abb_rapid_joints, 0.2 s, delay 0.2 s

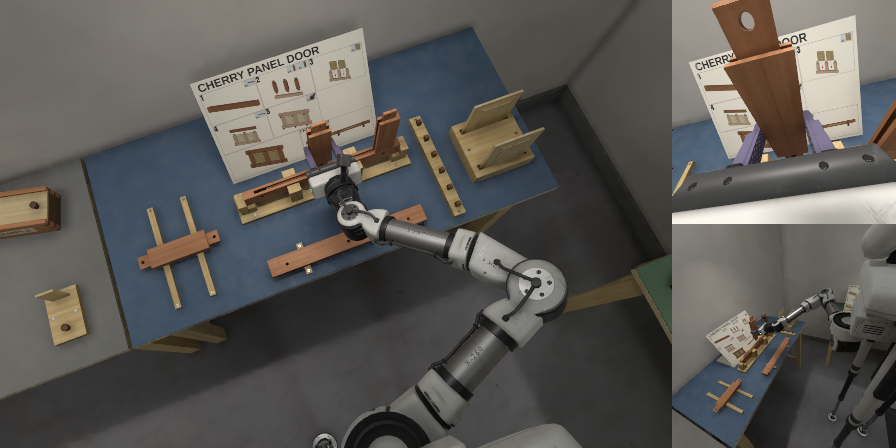R joints 72 103 -109 121 7 -42 -77, 846 -106 215, 94 1 -35, 1 -100 -1, 50. Torso joints 684. Base. Camera 390 23 1228, 26 -10 -96, -35 -94 0
MoveAbsJ [71.5,103.2,-109.5,120.6,7.2,-42.4,-77.1], vmax, fine, tool0;
g_MoveTo 49.7;
Set_torso [683.8];
Set_base [0.0,0.0,0.0];

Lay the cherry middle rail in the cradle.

MoveAbsJ [71.3,100.9,-110.5,119.8,4.6,-42.6,-77.1], vmax, fine, tool0;
g_MoveTo 39.7;
Set_base [-0.1,0.2,0.0];
